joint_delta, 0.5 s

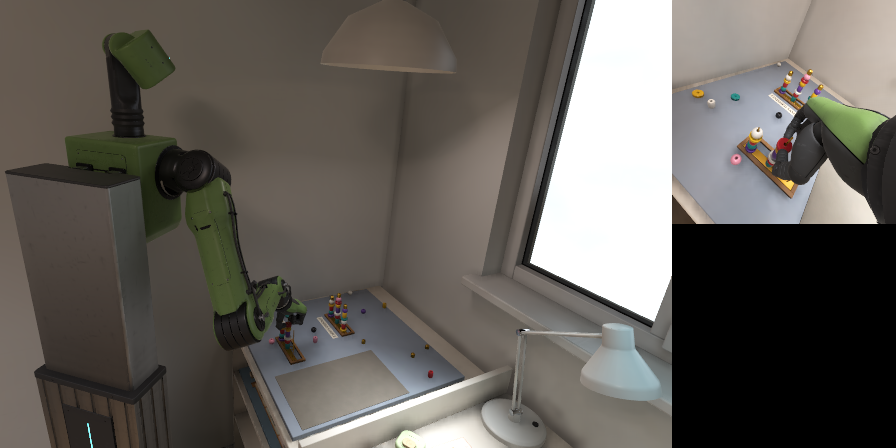R joints -31 27 115 -51 55, 327 -293 865, 8 15 -99, 86 -52 -1, 9, tips 18 30 107, 18 62 108, 6 44 66, -11 41 59. Torso joints 854. Base. Camera -731 -674 1624, 92 22 -33, 25 -97 7

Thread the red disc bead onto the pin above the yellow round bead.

R501501500500501501t500499500i500501500m500499501r500500500
